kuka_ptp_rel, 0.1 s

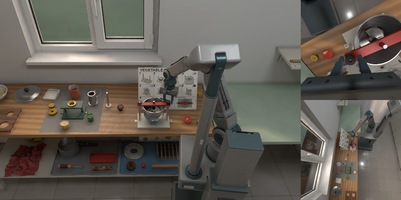R joints -45 25 -4 112 3 43 52, 403 305 185, 0 0 -100, 23 97 0, 38. Torso joints 498. Base. Camera -811 312 1272, 74 7 -67, 10 -99 1

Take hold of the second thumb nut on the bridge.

PTP_REL {A1 2.53, A2 0.13, A3 3.01, A4 -0.28, A5 -1.53, A6 0.60, A7 -10.84}
